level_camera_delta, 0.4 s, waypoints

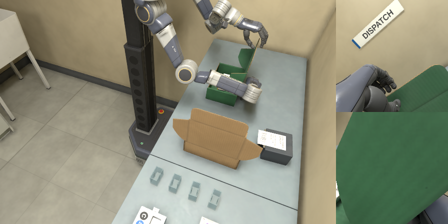R 412 857 924, 5 92 40, 44 -37 82, 89, tips 15 -5 125, 21 99 126, 4 98 126, -13 99 121, -27 99 105. L 417 612 968, 42 89 -19, -81 46 36, 23, tips 15 -28 124, 21 -66 125, 4 -67 125, -12 -67 122, -28 -69 109. Base. Camera 1783, 0 74 67, 100 0 0

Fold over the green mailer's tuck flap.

R500500500500500500499t500500500i500499500m500500500r500500500l500499501 L498509501500499500496t500498499i500504500m500505500r500504500l500505500 B500500500
